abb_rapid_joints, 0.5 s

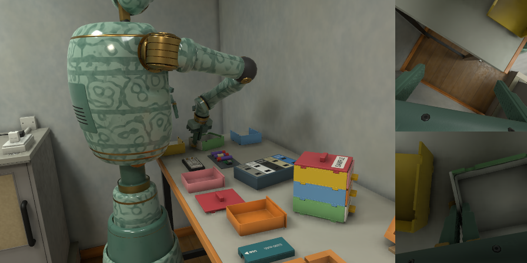R joints 82 12 -119 99 -125 44 -1, 357 52 42, 2 40 -92, 100 -5 0, 6. L joints 22 65 -30 110 -128 96 -91, 373 322 115, 0 -34 -94, -100 3 -1, 110. Torso joints 426. Base. Camera -464 -1064 454, 58 78 -25, 79 -61 -6
T_ROB_R: MoveAbsJ [81.8,11.8,-119.2,98.6,-124.5,44.4,-0.9], vmax, fine, tool0;
T_ROB_R: g_MoveTo 5.9;
T_ROB_L: MoveAbsJ [21.6,64.6,-29.7,110.4,-127.5,95.6,-91.3], vmax, fine, tool0;
T_ROB_L: g_MoveTo 110.0;
Set_torso [425.8];
Set_base [0.0,0.0,0.0];

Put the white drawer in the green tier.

T_ROB_R: MoveAbsJ [81.8,11.8,-119.2,98.1,-123.9,44.2,-1.5], vmax, fine, tool0;
T_ROB_R: g_MoveTo 33.9;
Set_base [0.1,0.0,0.0];
